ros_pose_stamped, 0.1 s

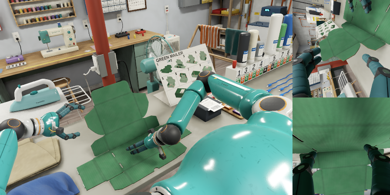R 496 -34 38, 75 5 -66, -3 100 4, 120, tips 0 -69 148, 12 62 151, -12 74 147. L 612 184 213, 22 -88 -41, -10 40 -91, 98, tips 0 59 146, 12 -56 147, -12 -56 147. Base. Camera -115 323 674, 73 -47 -49, -59 -80 -9
right_pose: {position: {x: 0.4961, y: -0.0344, z: 0.0379}, orientation: {x: -0.008, y: 0.910, z: 0.024, w: 0.414}}
right_gripper: {position: 0.1198}
right_thumb: {thumb_x: 0.0000, thumb_y: -0.0691, thumb_z: 0.1478}
right_index: {index_x: 0.0115, index_y: 0.0618, index_z: 0.1505}
right_middle: {middle_x: -0.0115, middle_y: 0.0737, middle_z: 0.1467}
left_pose: {position: {x: 0.6118, y: 0.1836, z: 0.2133}, orientation: {x: -0.103, y: 0.833, z: -0.539, w: 0.068}}
left_gripper: {position: 0.0982}
left_thumb: {thumb_x: 0.0000, thumb_y: 0.0595, thumb_z: 0.1460}
left_index: {index_x: 0.0115, index_y: -0.0558, index_z: 0.1469}
left_middle: {middle_x: -0.0115, middle_y: -0.0558, middle_z: 0.1469}
base: {forward: 0.0000, left: 0.0000, turn_left: 0.000}

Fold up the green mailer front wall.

right_pose: {position: {x: 0.5301, y: -0.0317, z: 0.0643}, orientation: {x: 0.001, y: 0.925, z: 0.012, w: 0.379}}
right_gripper: {position: 0.1261}
right_thumb: {thumb_x: 0.0000, thumb_y: -0.0746, thumb_z: 0.1458}
right_index: {index_x: 0.0115, index_y: 0.0728, index_z: 0.1465}
left_pose: {position: {x: 0.5716, y: 0.1896, z: 0.2072}, orientation: {x: -0.107, y: 0.863, z: -0.490, w: 0.053}}
left_gripper: {position: 0.0833}
left_thumb: {thumb_x: 0.0000, thumb_y: 0.0535, thumb_z: 0.1460}
left_index: {index_x: 0.0115, index_y: -0.0448, index_z: 0.1469}
left_middle: {middle_x: -0.0115, middle_y: -0.0448, middle_z: 0.1469}
